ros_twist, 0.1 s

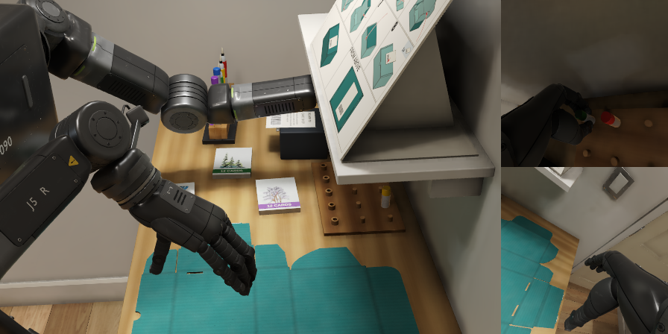R 408 -200 261, 0 0 -100, 100 0 0, 96, tips 15 -12 123, 21 106 124, 4 106 125, -13 107 122, -28 104 102. L 625 456 31, 0 0 -100, -75 -66 0, 8, tips 16 -38 123, 23 -61 125, 6 -60 124, -9 -40 60, -21 -40 54. Base. Camera 598 -794 807, -17 83 -54, 99 17 -5

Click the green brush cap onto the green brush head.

right_twist: {linear: {x: 0.000, y: 0.000, z: 0.000}, angular: {x: 0.00, y: 0.00, z: 0.00}}
right_gripper: {position: 0.096}
right_thumb: {thumb_x: 0.000, thumb_y: 0.000, thumb_z: 0.000}
right_index: {index_x: 0.000, index_y: 0.000, index_z: 0.000}
right_middle: {middle_x: 0.000, middle_y: 0.000, middle_z: 0.000}
right_ring: {ring_x: 0.000, ring_y: 0.000, ring_z: 0.000}
right_little: {little_x: 0.000, little_y: 0.000, little_z: 0.000}
left_twist: {linear: {x: 0.000, y: 0.000, z: 0.000}, angular: {x: 0.00, y: 0.00, z: 0.00}}
left_gripper: {position: 0.000}
left_thumb: {thumb_x: 0.000, thumb_y: 0.000, thumb_z: 0.000}
left_index: {index_x: 0.000, index_y: 0.000, index_z: 0.000}
left_middle: {middle_x: 0.000, middle_y: 0.000, middle_z: 0.000}
left_ring: {ring_x: 0.001, ring_y: -0.005, ring_z: -0.015}
left_little: {little_x: 0.000, little_y: 0.000, little_z: 0.000}
cmd_vel: {linear: {x: 0.000, y: 0.000}, angular: {z: 0.00}}
